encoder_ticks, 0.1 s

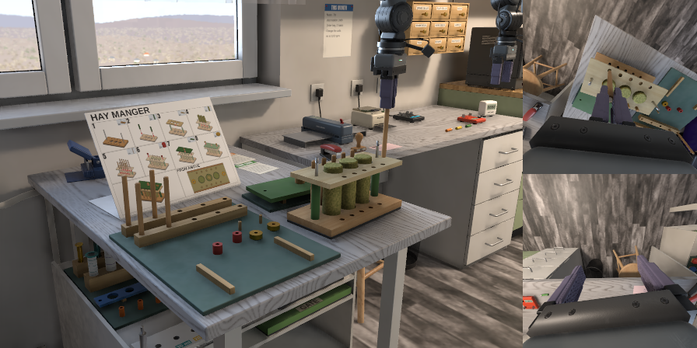R joints 64 73 -85 142 -83 -20 158, 254 -299 1042, 0 0 -100, 0 100 0, 94. L joints 74 103 -94 125 -72 -8 120, 249 493 1050, 0 0 -100, -15 99 0, 11. Torso joints 577. Base. Camera -392 1594 1253, 67 -68 -30, -71 -70 0
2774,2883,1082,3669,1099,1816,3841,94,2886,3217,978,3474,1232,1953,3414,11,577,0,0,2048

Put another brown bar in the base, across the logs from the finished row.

2774,2883,1082,3669,1099,1816,3841,94,2880,3212,971,3468,1245,1947,3411,0,577,0,0,2048
